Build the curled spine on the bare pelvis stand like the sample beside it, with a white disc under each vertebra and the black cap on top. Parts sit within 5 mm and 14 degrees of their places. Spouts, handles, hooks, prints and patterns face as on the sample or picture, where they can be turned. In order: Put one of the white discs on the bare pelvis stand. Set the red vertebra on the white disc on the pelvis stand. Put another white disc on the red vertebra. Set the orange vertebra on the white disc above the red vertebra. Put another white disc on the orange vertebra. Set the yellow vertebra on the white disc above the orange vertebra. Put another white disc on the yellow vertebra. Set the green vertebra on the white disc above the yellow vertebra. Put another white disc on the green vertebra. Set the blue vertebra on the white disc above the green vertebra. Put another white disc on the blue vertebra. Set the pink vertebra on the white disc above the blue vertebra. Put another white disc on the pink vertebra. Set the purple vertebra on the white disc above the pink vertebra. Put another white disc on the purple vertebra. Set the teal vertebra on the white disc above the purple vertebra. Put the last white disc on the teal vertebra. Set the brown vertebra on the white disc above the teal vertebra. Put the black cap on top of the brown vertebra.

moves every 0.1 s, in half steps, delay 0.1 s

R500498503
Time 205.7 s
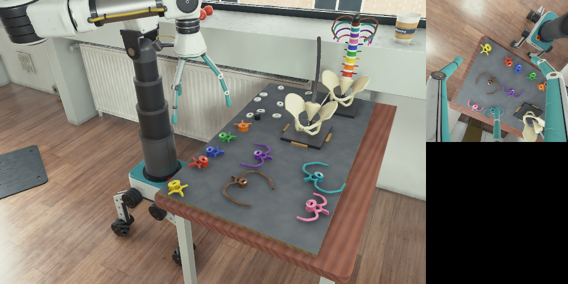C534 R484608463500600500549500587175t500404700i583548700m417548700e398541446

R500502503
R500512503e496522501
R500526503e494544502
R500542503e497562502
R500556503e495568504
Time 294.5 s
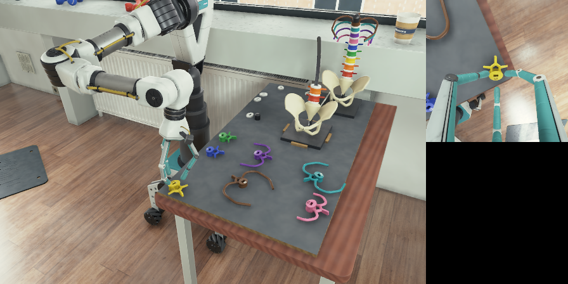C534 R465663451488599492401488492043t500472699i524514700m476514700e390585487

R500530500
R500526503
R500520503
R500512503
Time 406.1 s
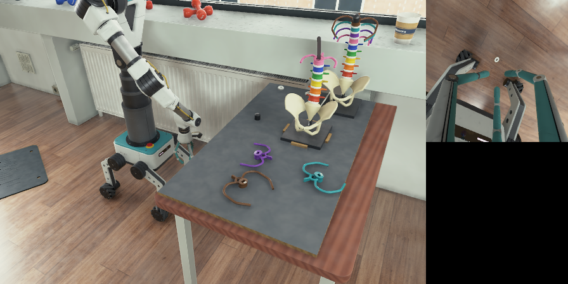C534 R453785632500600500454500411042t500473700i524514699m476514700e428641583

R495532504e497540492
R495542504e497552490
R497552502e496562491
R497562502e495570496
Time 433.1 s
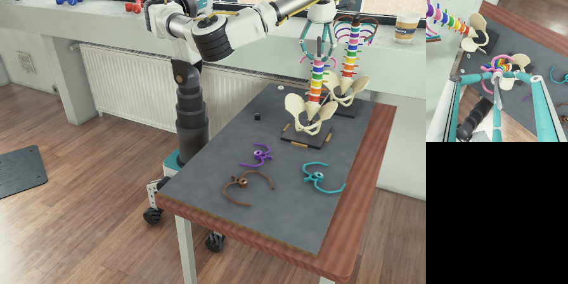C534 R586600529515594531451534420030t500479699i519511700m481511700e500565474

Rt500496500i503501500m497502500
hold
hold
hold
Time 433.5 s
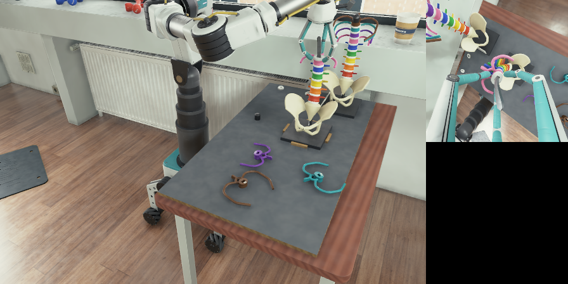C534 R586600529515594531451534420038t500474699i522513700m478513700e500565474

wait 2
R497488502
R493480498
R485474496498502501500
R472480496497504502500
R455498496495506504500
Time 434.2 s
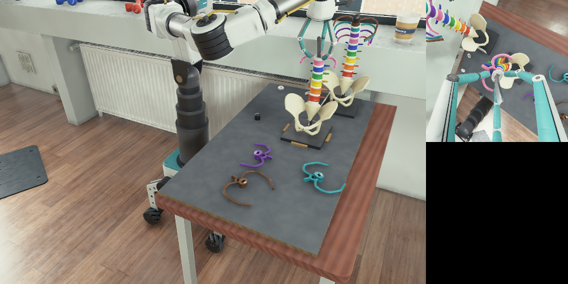C534 R585597528515594531451534420038t500474699i522513700m478513700e499564474

R438520493492508506500
R423546482490512507500
R414566471489516508500
R413582459488518511500e415526465
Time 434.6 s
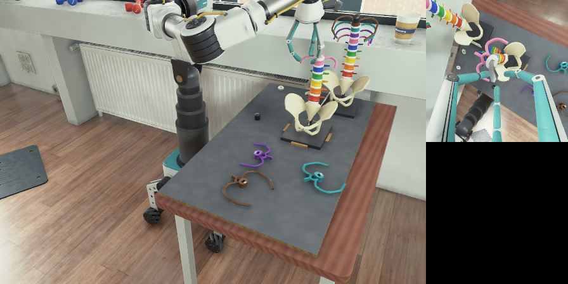C534 R575601525514596526445529421038t500474699i522513700m478513700e493565471

R417590451488518511500
R424592447488518511500
R429594443488518511500
R429594440488518511500
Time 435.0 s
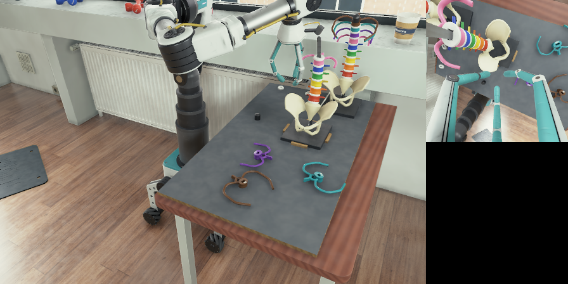C534 R561617516510598518436520426038t500474699i522513700m478513700e478569465

R431596439488518511500
R433596440487518509500
R435598438487518509500
R438598439487518509500
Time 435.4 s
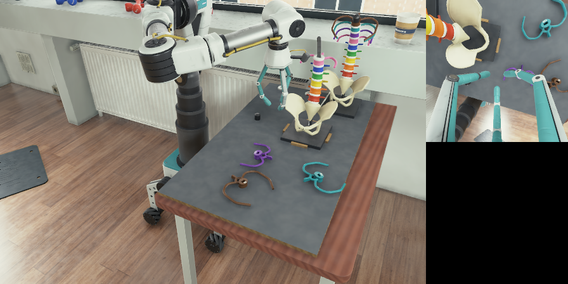C534 R549634505506599510427511433038t500474699i522513700m478513700e465574463

R438598439489516508500
R444592444490516507500
R450586452489514505500e448512501
R461574464491510504500
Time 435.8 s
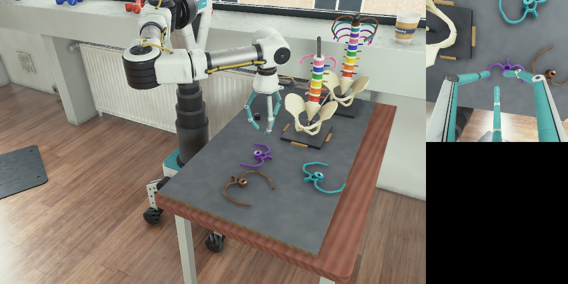C534 R538651494502600504420504440038t500474699i522513700m478513700e454578462

R474562475492508503500
R484544485
R492530493
hold
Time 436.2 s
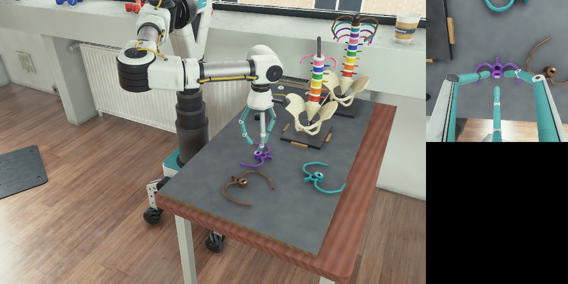C534 R534661489500600500418500443038t500474699i522513700m478513700e449580463

R500506503
hold
hold
R500496503
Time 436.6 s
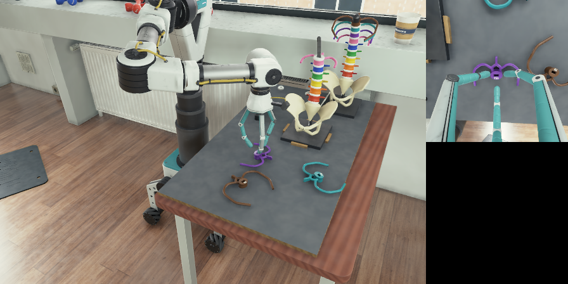C534 R533663489500600500418500443038t500474699i522513700m478513700e449581463

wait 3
R500496503
hold
hold
R500500503
R499508506
R499518506
R499528506
R500530503
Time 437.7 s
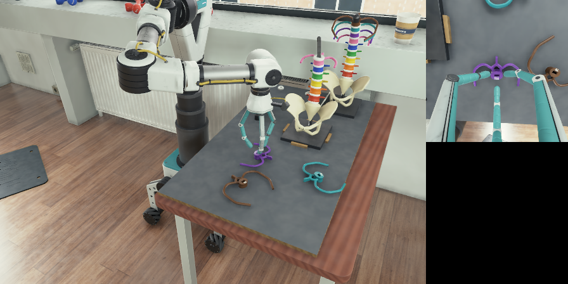C534 R534664489500600500418500443038t500474699i522513700m478513700e449581463

R500526503
R500518503
R500512503
hold
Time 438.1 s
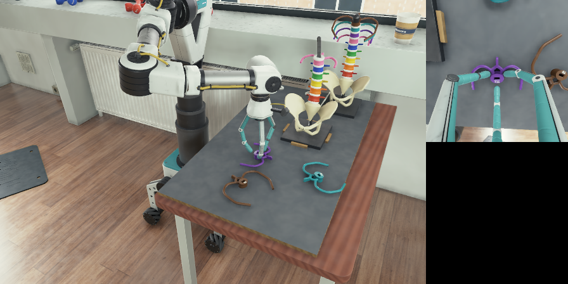C534 R534669489500600500418500443038t500474699i522513700m478513700e450583463

hold
hold
hold
Rt500505500i495497500m505497500
hold
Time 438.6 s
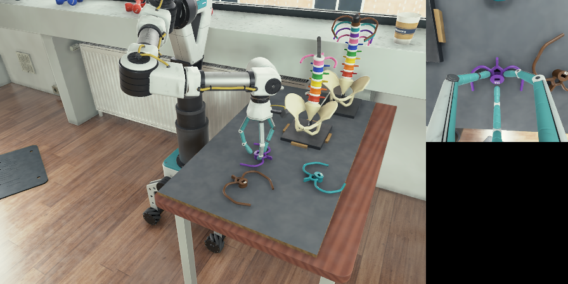C534 R534670489500600500418500443038t500475699i522513700m478513700e450583463

Rt500505500i495497500m505497500
Rt500499500i500500499m505497500
Rt500499500m505497500
Rt500502499i498498499m501499499
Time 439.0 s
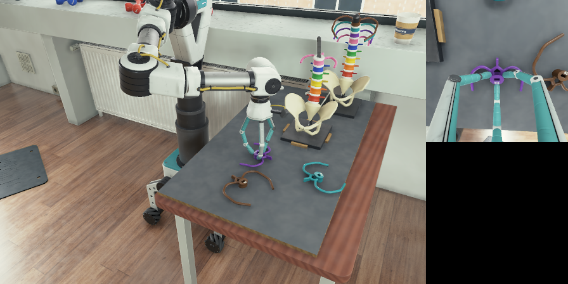C534 R534670489500600500418500443029t500478700i519511699m484509700e450583463

Rt500507498i492495498m506497497
Rt500510498i488493497m510494496
Ri489494497
Rt500508498
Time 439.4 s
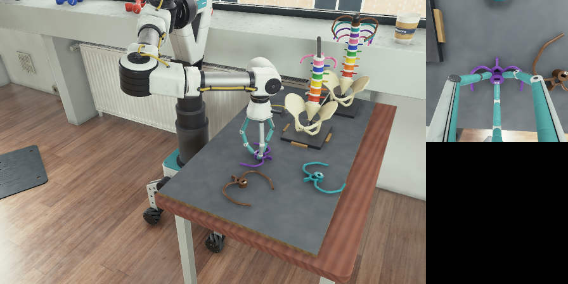C534 R534670489500600500418500443026t500479699i518510699m485509699e450583463

hold
hold
R500488503
R500476503
R502452503502498499500
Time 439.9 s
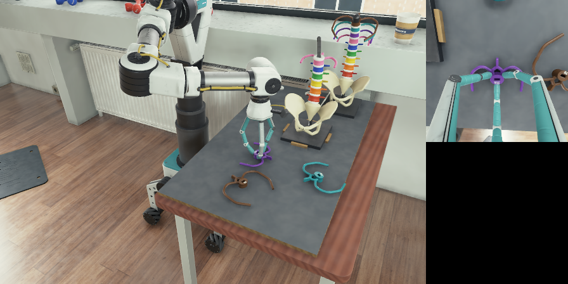C534 R534669489500600500418500443026t500480699i518511699m485509699e450583463

R506430505503492498500
R517404510505482496500
R525390517508470494500
R534384520510462493500e512470496
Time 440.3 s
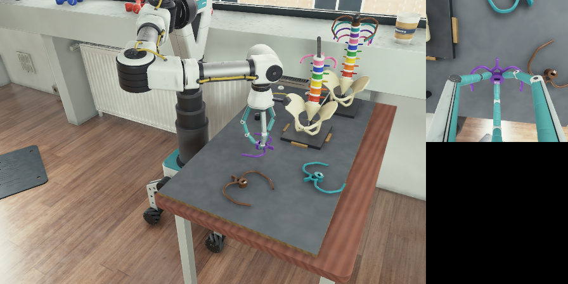C534 R535658490501600502421502438026t500480699i518511699m485509699e449580463

R537388520513458491500e515470497
R540392520512456489500
R538396522512456489500
R538400522511456487500
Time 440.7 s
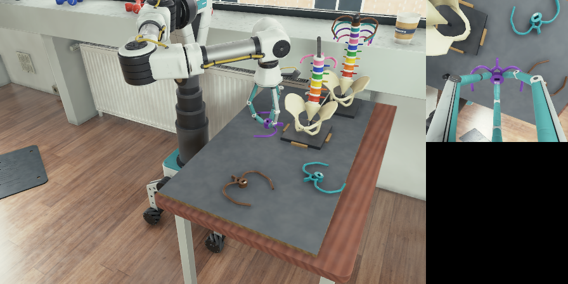C534 R542639493506599510439511422026t500480699i518511699m485509699e452575462

R538400522509458486500
R538402522509458486500i489495497m510495497
R538402522508458484500
R539404523508456484500
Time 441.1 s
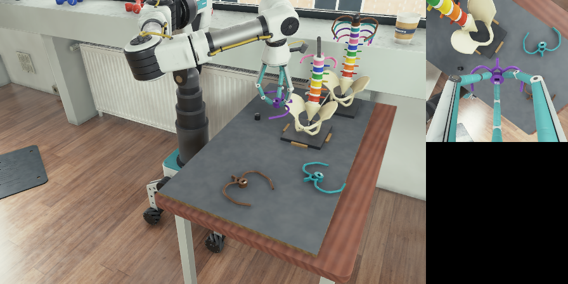C534 R549622497510598517462520410026t500480699i517511699m485509699e457572462

R540406520510458483500
R541406522509458481500e535478504
R541408522509458481500e536476506
R541406525506458481500
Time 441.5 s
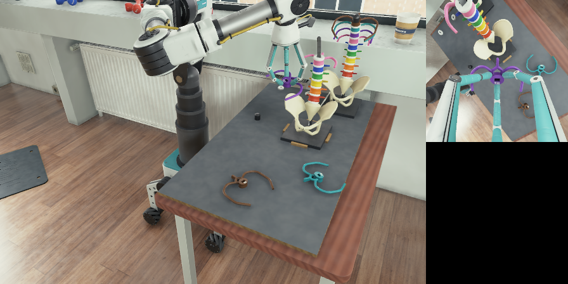C534 R557605501515595526491528404026t500480699i517511699m485509699e466568463

R541408525505458479500
R542410526505460479500
R543412525505460476500
R546414529505460476500
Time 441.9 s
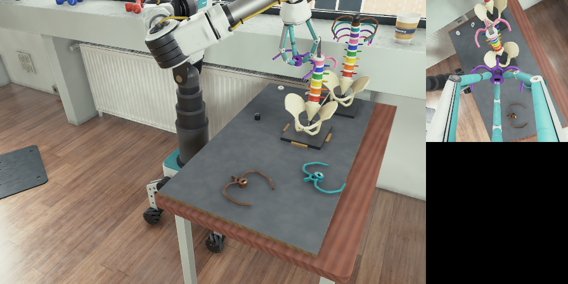C534 R563591505519593533515530406026t500480699i517511699m485509699e472565464

R547416530504460475500
R545424531503464478500
R544434532502468479500
R540450530501474482500t499507498i489493496
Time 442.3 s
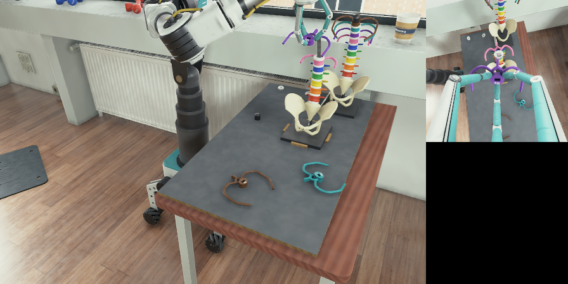C534 R572577510523589540540529413026t500480699i517511699m485509699e481561467

R534466530501478484500
R528486529502484489500
R523504528501490492500
R517514523
